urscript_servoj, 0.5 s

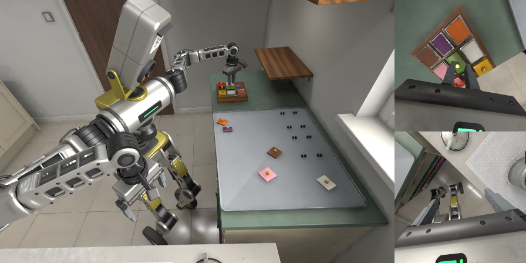R joints 130 65 -106 126 -64 97 -119, 319 -244 243, 0 0 -100, 0 -100 0, 110. L joints 100 127 -92 90 84 -95 -54, 107 661 105, 0 0 -100, -29 -96 0, 22. Torso joints 413. Base. Camera 634 -375 753, -47 57 -67, 82 57 -8
servoj([2.2757, 1.1281, -1.8454, 2.1967, -1.1178, 1.6980, -2.0850]) # right
rq_move(0) # right
servoj([1.7386, 2.2132, -1.6118, 1.5668, 1.4725, -1.6635, -0.9480]) # left
rq_move(205) # left
set_torso([0.413])
set_base([0.000, 0.000, 0.0000])

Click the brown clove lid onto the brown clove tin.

servoj([2.2721, 1.1300, -1.8481, 2.2004, -1.1229, 1.6934, -2.0847]) # right
servoj([1.7929, 2.0698, -1.7058, 1.8204, 1.4820, -1.6551, -0.4961]) # left
rq_move(198) # left
set_torso([0.415])
set_base([0.000, 0.000, -0.0001])
